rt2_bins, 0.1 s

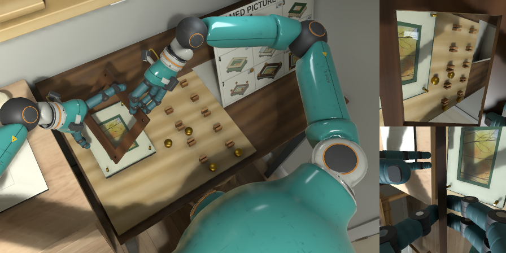R 465 32 1010, -7 67 -74, 8 -74 -67, 2, tips 0 -10 145, 12 9 146, -12 8 146. L 506 101 970, 4 -72 -69, 9 -69 72, 126, tips 0 99 128, 12 -99 131, -12 -98 132. Base. Camera 63 218 1728, 36 -33 -87, -54 -83 10

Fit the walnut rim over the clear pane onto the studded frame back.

0 128 128 128 128 128 128 255 128 128 128 128 128 128 128 128 128 129 124 124 128 128 128 0 128 123 132 128 133 131 128 134 132 128 128 128
